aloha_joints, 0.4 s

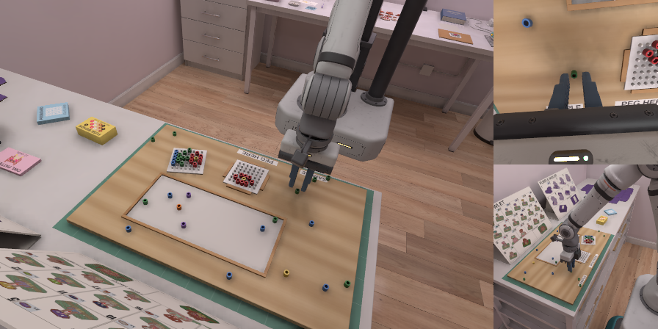R joints -7 18 126 -1 36 4, 466 46 47, -1 -1 -100, 7 -100 1, 18. Torso joints 410. Camera 944 99 528, -68 -26 -69, -43 90 8
[-0.117, 0.320, 2.193, -0.012, 0.636, 0.061, 0.16, 0.410]

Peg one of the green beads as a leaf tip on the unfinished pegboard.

[-0.121, 0.321, 2.195, -0.005, 0.631, 0.059, 0.16, 0.410]
